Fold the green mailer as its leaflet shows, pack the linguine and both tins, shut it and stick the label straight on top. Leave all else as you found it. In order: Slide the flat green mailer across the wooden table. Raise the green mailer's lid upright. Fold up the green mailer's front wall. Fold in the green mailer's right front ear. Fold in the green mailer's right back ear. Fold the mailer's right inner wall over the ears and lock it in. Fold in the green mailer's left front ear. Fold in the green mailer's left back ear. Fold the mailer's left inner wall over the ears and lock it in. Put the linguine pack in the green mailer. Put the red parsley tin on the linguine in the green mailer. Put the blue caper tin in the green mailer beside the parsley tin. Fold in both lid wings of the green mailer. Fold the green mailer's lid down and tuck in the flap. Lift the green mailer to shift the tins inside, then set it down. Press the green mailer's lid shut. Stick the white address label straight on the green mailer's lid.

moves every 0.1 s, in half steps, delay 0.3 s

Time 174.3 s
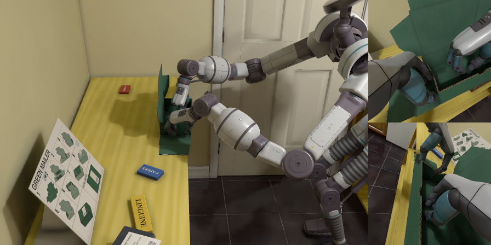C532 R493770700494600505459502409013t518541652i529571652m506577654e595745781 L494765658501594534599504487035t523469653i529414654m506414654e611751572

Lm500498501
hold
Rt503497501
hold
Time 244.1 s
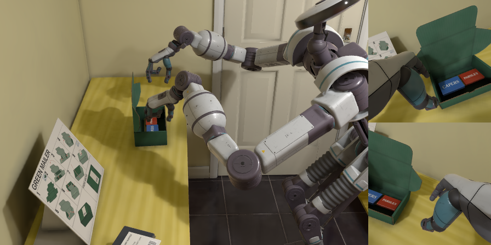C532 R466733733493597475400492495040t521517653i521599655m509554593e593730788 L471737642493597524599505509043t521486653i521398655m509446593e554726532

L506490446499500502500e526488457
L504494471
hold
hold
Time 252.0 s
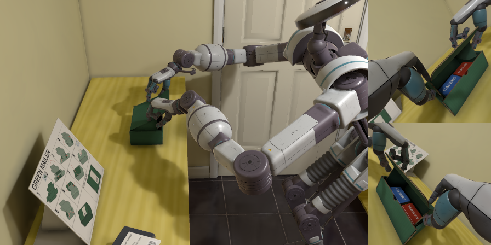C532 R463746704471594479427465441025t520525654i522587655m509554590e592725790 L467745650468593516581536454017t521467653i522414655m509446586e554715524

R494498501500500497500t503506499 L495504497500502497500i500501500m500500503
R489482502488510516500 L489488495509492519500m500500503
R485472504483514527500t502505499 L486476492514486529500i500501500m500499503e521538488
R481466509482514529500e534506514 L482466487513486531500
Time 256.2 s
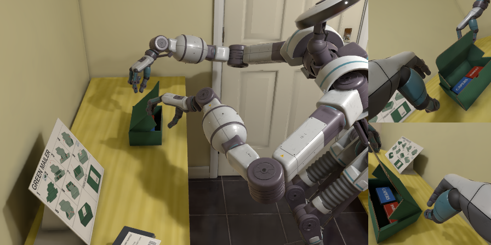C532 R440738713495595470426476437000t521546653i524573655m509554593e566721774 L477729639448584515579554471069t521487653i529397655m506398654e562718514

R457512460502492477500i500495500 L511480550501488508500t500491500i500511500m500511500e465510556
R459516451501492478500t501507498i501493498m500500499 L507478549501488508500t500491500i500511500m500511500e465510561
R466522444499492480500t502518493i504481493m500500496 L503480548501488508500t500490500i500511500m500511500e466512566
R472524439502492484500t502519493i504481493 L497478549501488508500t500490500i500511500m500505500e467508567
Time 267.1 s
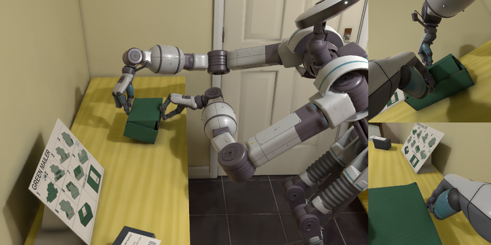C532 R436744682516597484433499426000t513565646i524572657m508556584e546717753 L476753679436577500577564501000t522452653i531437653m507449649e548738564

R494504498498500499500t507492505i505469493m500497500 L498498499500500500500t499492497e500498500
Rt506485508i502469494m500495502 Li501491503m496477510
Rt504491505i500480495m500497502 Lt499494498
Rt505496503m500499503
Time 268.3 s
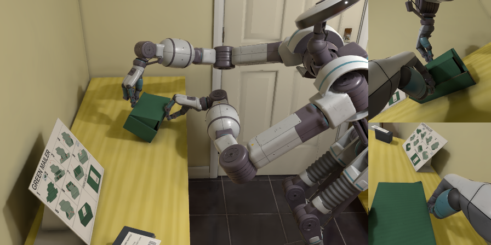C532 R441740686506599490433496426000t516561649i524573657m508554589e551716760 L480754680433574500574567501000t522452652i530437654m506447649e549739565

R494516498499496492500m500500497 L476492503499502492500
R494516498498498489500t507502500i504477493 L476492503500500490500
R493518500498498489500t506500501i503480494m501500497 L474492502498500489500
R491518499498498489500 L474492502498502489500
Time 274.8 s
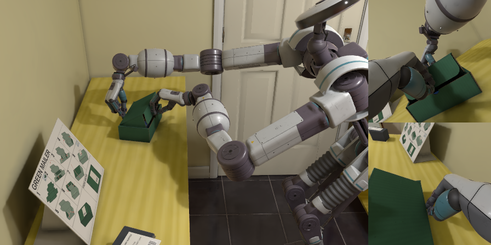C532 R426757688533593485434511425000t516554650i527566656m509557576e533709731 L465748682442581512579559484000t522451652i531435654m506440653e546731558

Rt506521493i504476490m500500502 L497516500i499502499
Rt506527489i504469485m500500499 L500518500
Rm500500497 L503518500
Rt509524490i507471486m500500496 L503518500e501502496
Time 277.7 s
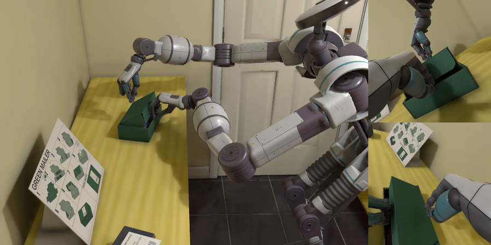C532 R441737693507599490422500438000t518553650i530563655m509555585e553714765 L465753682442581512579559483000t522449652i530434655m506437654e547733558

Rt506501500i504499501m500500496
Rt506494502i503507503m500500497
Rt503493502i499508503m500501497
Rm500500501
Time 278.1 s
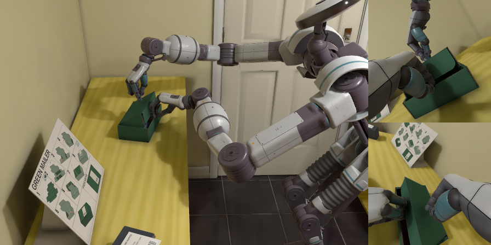C532 R446737692508599490422500438000t513557648i528559653m509555582e556714768 L465753682442581512579559483000t522449652i530434655m506437654e547733558

R500502500m500500504
R501508498t502509498i501490497m500499505 L502504501502500504500
R504514498498502499500t504520493i501477490 L504506501501500508500
R506516499t505526489i504472486m500500499 L504506501502502511500
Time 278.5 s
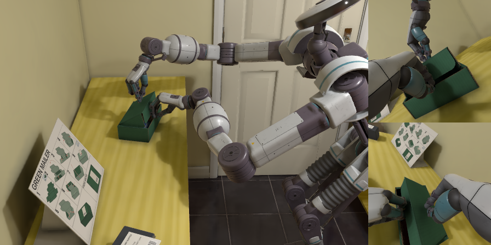C532 R446737692508599489422500438000t517551649i529566656m509555581e556714768 L465753682442581512579559483000t522449652i530434655m506437654e547733558

R506512499500500500500t504518493i503480491m500500496 L504504501504502512500
R506510499t506511496i506489496 L504504501504500512500
R507512497t506503499i505497499m500500497 L504504501502500511500
R507514497t505495501i504504502m500501497
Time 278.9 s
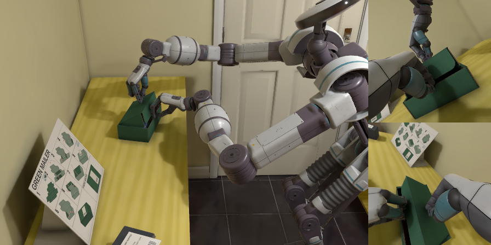C532 R447740692509599489421500438000t514555648i525561654m509555583e557716768 L466753682437577513575564484000t522449652i530434655m506437655e549736557

R507514497t502494502m500501499 L500502500500500503500
R507514497t501495501m500500502
R506514499m500499505 L500502500
R506514499t501502499i500499500m500499506 L503496500
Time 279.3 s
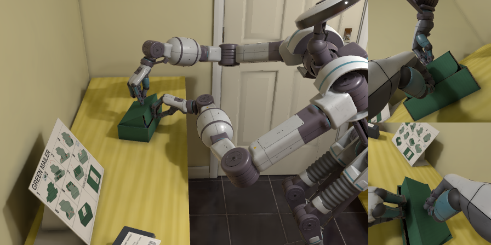C532 R448742692509599489421500438000t517554649i530562655m509555578e558717769 L466753682432572514571569485000t522449652i530434655m506437654e550738557

R504514498t503514495i502486494 L508492499e496492495
R504514498t505525491i503475488m500501500 L520490497e500494490
R506514499t506526490i502475487m500501497 L531490495t501499500m500499500e504500488
R506512499t507522492i501481489 L523496494m500499500
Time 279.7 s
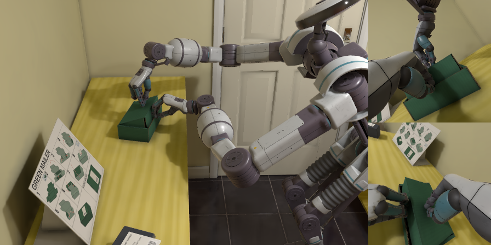C532 R450744692509599489421500438000t517551649i530564655m509554583e559717770 L467753681432572514571569485000t522449652i530434655m506438655e550738556

R504510501m500500497 L512498494501500498500t501499499
R500502500i504487493m500500497 L511498471507500490500
R494494501 L519496445514500483500t501498499e521500442
R493488500t510517493 L517496451512500486500e519498449
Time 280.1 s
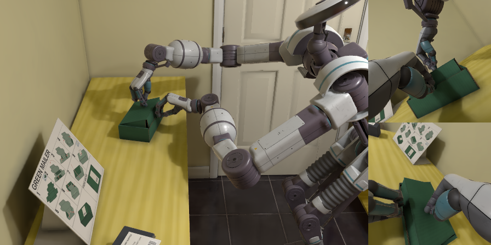C532 R451746691509599489421500438000t513562647i528551649m509556582e560718770 L472751680432572514571569485000t522450652i530434655m506437654e551738554

R496484499t509512496i504491496m500501497 Le507498480
R496486502t508506499i503497500
R494488505t507499501i503504502m500501497
R492488501t506493503i502510504m500501497
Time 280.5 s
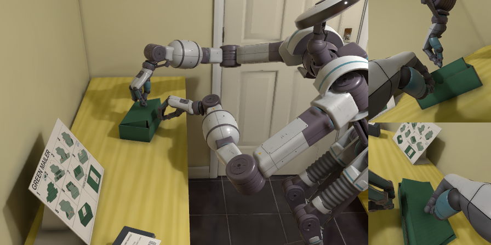C532 R450744691509599489422500438000t512562647i527552650m509557580e559718770 L475751672439576520576564490000t522450652i530434655m506437654e554738545

R491486499t504492503m500499501
R493484500i500508503m500498504 Li500502499
R493484503t503494502m500497506
R495492504t503494502i501507503m500498506
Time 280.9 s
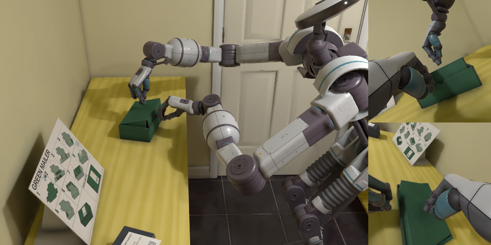C532 R448742692509599489422500438000t514560648i529556652m509558576e558717769 L475751673439576519576564490000t522450652i530434655m506437654e554738546

R497498500i501507503
Rm500500503
Rt502496501 L501500498i499502500
R500498503500502500500i502502501m500500501 L500500497t501498500
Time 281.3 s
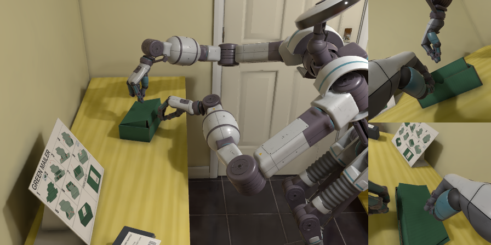C532 R447740692509599489421500438000t514558648i530559654m509555583e557716768 L475751672439576519576564490000t522450652i531434654m506437654e554738546

R508496523493512500500t501494501i501504501m500500502 L496502485505500496500t501502500i500498500m500496500
R516492543487522501500t501485502i500512503m500499505e544500546 L493506468512500494500t501512501i500490500m500487501
R521492557483528500500t501479502i497520503m500500507e558500556 L492508453516502492500t501519501i500486501m500487500
R525490559480532501500t502482501i495519501m500500506 L490506444519504491500t500517501i500485500m500486500
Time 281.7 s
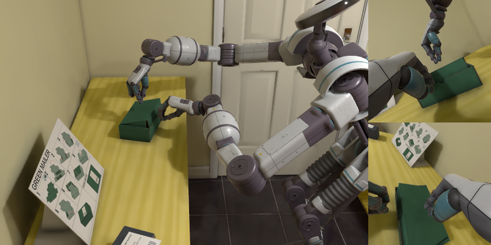C532 R447739692509599488421500439000t515553649i531564655m509555585e559716770 L475751672439577520576564490000t522450652i530434655m506437654e554738545

R526496557482532502500t502490501i495513499 L488510438520504489500t499510500m500490500e536496435
R524500556483532503500t503497501 L487512435521502488500t499503500e536494435
R522504555482530505500i498503498 L484510435522502489500e538494436
R524510553481530506500i498500499 L484512435522504489500e540496440
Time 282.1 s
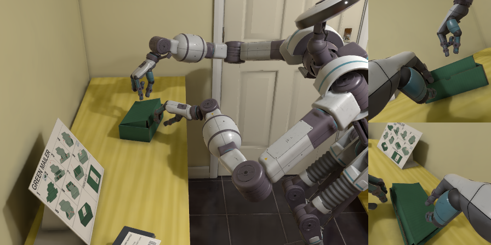C532 R452737704504597474409493458013t517533651i528580658m509554592e572716782 L473752662444577530580559496026t523467653i530420655m506422654e561738533

R525514552481530509500 L479514439522506489500e538492446
R526518550483530510500t501500500 L470514445521508491500t500499500
R524522549483530510500i499500500 L460516460519512494500t499499500
R524526546482530512500 L449520472518514495500
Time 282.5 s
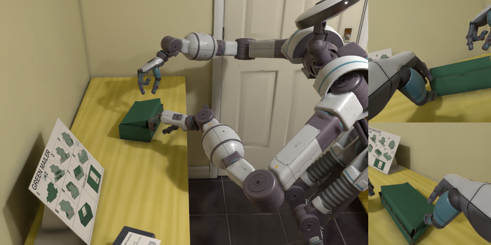C532 R456738715493592462403485481017t519532652i525584656m509554593e588715792 L470755649452576543585552503031t522469653i530417654m506417655e569737520

R522536542481528516500t502501501i499500499 L442520486516518499500
R522546535483524520500t501501501 L437520495514520500500e483486507
R518554523486516524500e557508516 L440518502513518502500e475484514
R515560510488510528500e547530503 L445518505512516501500
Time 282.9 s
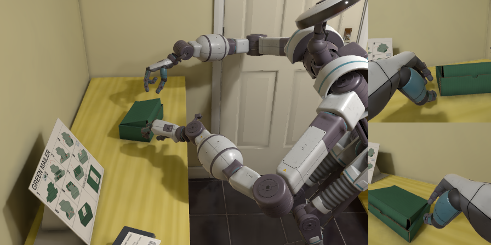C532 R461743724476586454403475506017t520532652i523584656m509554593e604713800 L461758642460571558588548502031t521468653i530417654m506417655e571735516

R511566495489506529500e542576483 L458516514509512501500
R507572483490504527500e543626457 L469512523506508502500
R502562477493502520500e531624449 L483510527
R495540472496502509500e510586458 L493506524
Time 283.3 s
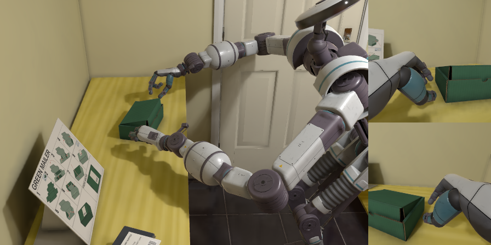C532 R463755728454572449412457520016t521533653i523583655m509554593e614720801 L449762643468565569587549494031t521468653i530417654m506417655e566732520

R492516477e496544475 L498504516
R496506488e496516488
Re500504497
L500500500
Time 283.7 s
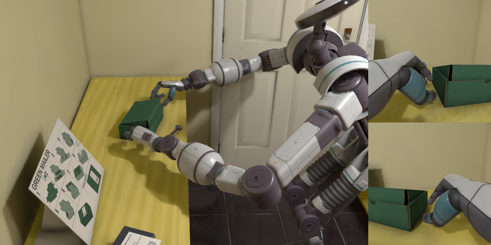C532 R463763723447566447416450522016t521533653i523583655m509554593e618738793 L447764648469564571587549493031t521468653i530417654m506417655e563733524

hold
R497498500
R498500499
R499500494 L502500504
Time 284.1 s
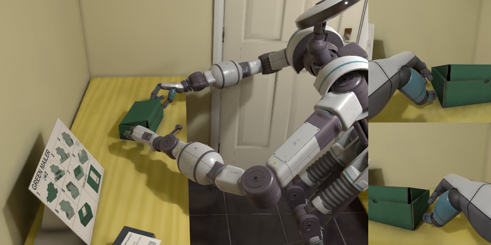C532 R463764722447566447416450522016t521533653i523583655m509554593e618738793 L446764648469564571587549493031t521468653i530417654m506417655e563734525

R501500488 L503500510
R502500487 L502500514500502500500
R501498488 L501500513
R499498487 L502498511
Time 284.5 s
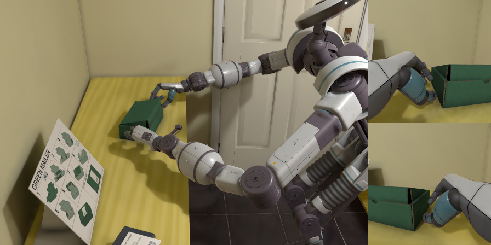C532 R463764721447566447416450522016t521533653i523583655m509554593e617739792 L447764649469564571587549493031t521468653i530417654m506417655e563734525

R499500487500502500500 L503498510
R500500493 L503498507
R501500496
Rt502499500
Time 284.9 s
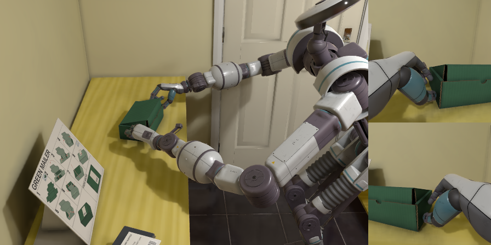C532 R463764719447566447416450522015t520533653i523583655m509554593e617741791 L447764651470564571587549493031t521468653i530417654m506417655e562734526

Rt503499500
Lt501499500
R501500496499496502500 L501500506500504500500
R499500494500494500500t504499500i500500501 L501498506501506498500
R496496495500496497500 L500496507501506496500
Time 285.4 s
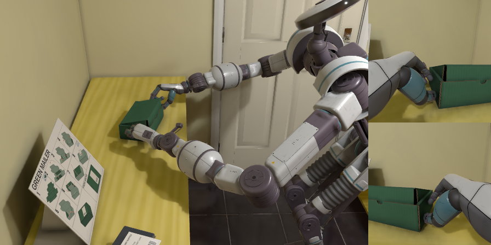C532 R463764718446567448416450523016t520533653i523583654m509554593e617742790 L447763651470564571587549493030t521468653i530417654m506417655e562734526

R496492495497498493500i500500501 L499492509499504494500t502500501i501500501
R495488494497498490500 L498486510497502490500t501500500
R492482494496498488500 L498482510496502488500
R490480493494498484500i500501500 L495478511496502485500
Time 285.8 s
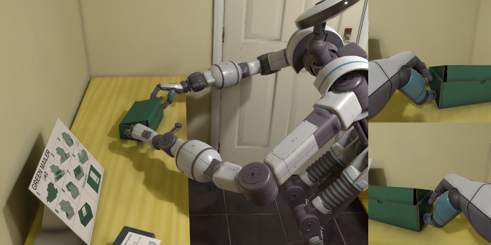C532 R462763719449567447415452521016t521532653i523583655m509554593e616738793 L446763651473565571588547491030t521467653i529417654m506417655e560729525

R489480495495498482500 L494480513495502482500
R488480496495498482500t503501501 L491480513497504480500t501501500
R488480496494498481500e466444513 L492480511497504480500i502499500
R488482496495498482500e467450509 L492480511495502482500
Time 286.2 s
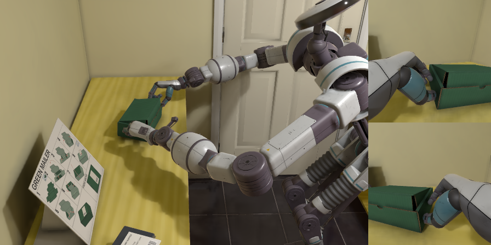C532 R461760719456571445410462523017t521532653i523583655m509554593e610727796 L445760652480569569592537490029t521467653i529417655m506417655e553715525

R488482496494498484500i500501499e472462505 L492482511494502484500
R491484496496498485500t504501500e474474502 L494486513494502484500
R491486496495498487500e477482498 L493484510496502485500t501501501
R491488496496500488500e481488496 L493486510496502488500i502500500
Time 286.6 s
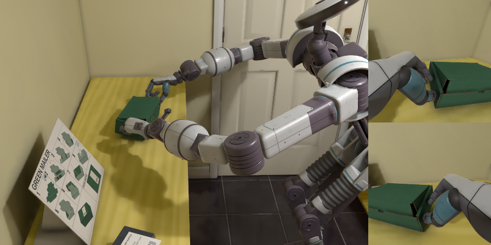C532 R459757720466574443406475523016t521532654i523583655m509554593e604717799 L443757652489573568596525489030t521467653i530417655m506417655e546695528

R492490494497500490500t504501499 L494488508499502492500
L500494507498502496500
Ri500500501
Rt501503499 L503496507
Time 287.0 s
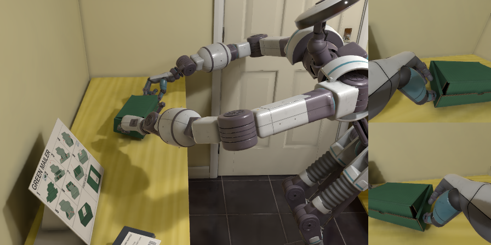C532 R457755720472576441404484524016t521533654i523584654m509554593e600714798 L441754653496575566598516488030t521467654i530416655m506417655e541679534

Rt501507499i501495499m500500497
Rt501511498i502490498m500499496 L504498508i501500500
R502502494499498504500t500508499i501492498 L507502507502502504500
R506506492501498508500t499494501i499503501m500500502 L510506507504502508500t501500500i500501500
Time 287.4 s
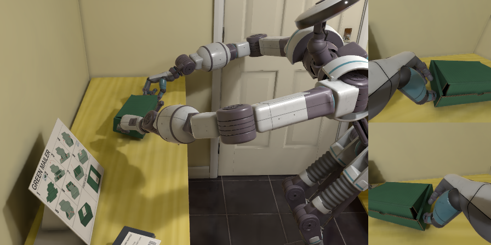C532 R457755720473576441404484524013t522535652i523584655m509554592e600714798 L441754653496575566598515488031t521468654i530417655m506417655e541677535

R510510490502498511500i499507502 L513510506505502511500t502500499
R511512488502498514500i499507502 L513512506505502513500
R512514489501498516500i500504501m500500502 L514514508506502516500
R512516489502498518500i500502500 L517516504505502518500t499500500i501500500
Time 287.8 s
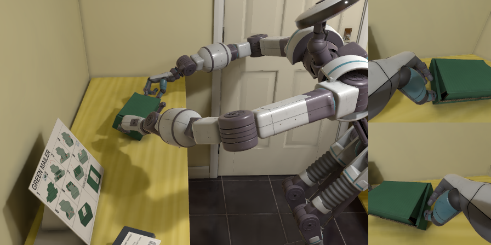C532 R458755720469575442405479524011t521536652i523582655m509554591e602715799 L442755653493574566597520488030t522468654i530417655m506417655e543686531

R514518488503498520500t501498501i500501500 L518518505506502519500
R514518488503498520500i500499500e526542491 L514518505506502519500i501500500
R512520489503498520500e525546488 L514520508506504519500
R511518491502498518500i500498500 L513518506506504519500
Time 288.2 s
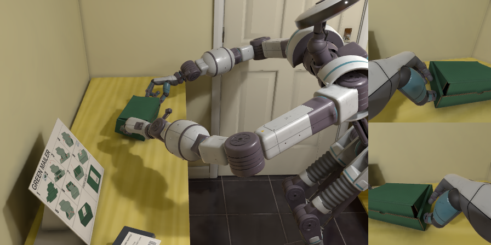C532 R460758719460573444408467523017t520533653i522586655m509554593e607721798 L444758652484571568594532489030t522468653i530417654m506417655e550706526

R510518490501498516500t502500500 L513518506505502518500i501500500
R507514490501498513500i500498499 L511514505504502515500
R506512492502498511500t503500500i501498499 L510512507505502511500
R505510493501500508500i501498499 L507510507504500508500
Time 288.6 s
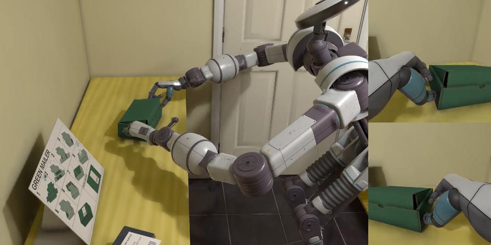C532 R462762719451569446413456522017t520532653i522585655m509554593e613730796 L446762652475567570589544490030t521468653i530417654m506417655e558724525

R503508495501508506500 L505508506502494504500
R503506495499514502500i500497500 L505506503499488502500
Rt503500500
R498502499499504502500i499500500 L502502504500496500500
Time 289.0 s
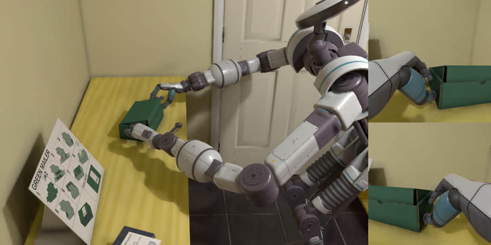C532 R463763718446567448416450522016t520532653i523584654m509554593e616738792 L447763651470564571587549493030t521467653i530416654m506417655e563734526

Ri500501500 L499502504t502501501
Li500501500
Rt504499501 Lt503502501
R498498496500500497500 L499498504501500498500e493488500
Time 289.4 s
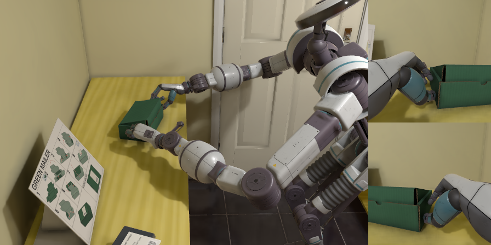C532 R463763719444566450418450526015t521533653i523583655m509554593e618743790 L447763651467564569587549497029t520466653i530416654m506417655e564738527

R496494495499500494500 L498496506501500496500t504502501e485476497
R493490495496500492500 L497490508499500492500t504502501e478462497
R492486497494500488500 L495486507496500488500e469446495
R490480498496500485500t506500500 L493478507497502483500t506501500i499500500e463430496
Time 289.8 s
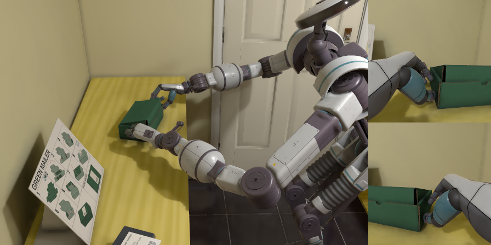C532 R463763718446568450416452526016t520532654i523583655m509554593e617741790 L447763651468565569588547497030t519467653i530417654m506417655e563735527

R492484497496500485500 L494484508499502484500e467436499
R495488497t507501500 L498490506499500492500t507501500
Rt508501500 L501498506t508501500i500499500
hold
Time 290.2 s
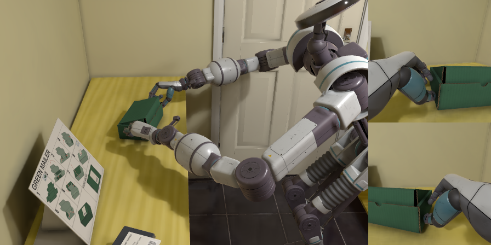C532 R461760719452571449412460527017t519532653i523583655m509554593e612732794 L445760652474569568592539495030t519468653i530417654m506417655e557723526

Lt508500500
Rt509501500 Lt508500500
R500500500500500500500t509501500 L500500500500500500500t509500501
hold
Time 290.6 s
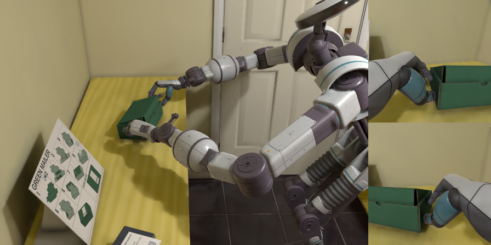C532 R461760719453572449412461527016t520532653i523583655m509554593e611731795 L445760652475570567592538495031t519468653i530417654m506417655e556721526

Lt508500501
hold
hold
R499494492496502499500 L503496510504498498500
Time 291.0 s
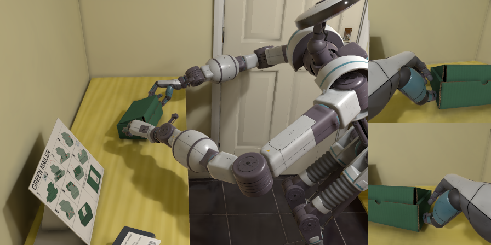C532 R461760719453572449412461527015t522533653i523583655m509554593e611731795 L445760651475570567592538494030t522467653i530417654m506417655e556721525

R498490489495502497500 L504494512503498495500t506500500
R494486488494502491500 L500490514501500491500
R489484492493502485500t508501501 L495484514499500484500
R486482495493502483500 L491480513498500482500
R487482498493502483500t510500501 L491480513497500480500t510502501
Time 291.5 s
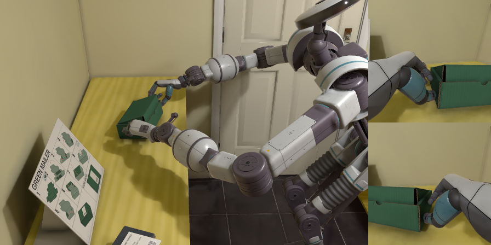C532 R461759719455573448411464528015t520533653i523583655m509554593e610729795 L445759652477571567593536495029t519466653i530417654m506417655e554718526

R488484496493500483500 L491484513498500482500
R489486495494500484500 L490484510497498483500t511503501
R490488493496502488500t511499500 L493488510498498486500e476442520
R492490494497502490500 L495488511498500489500
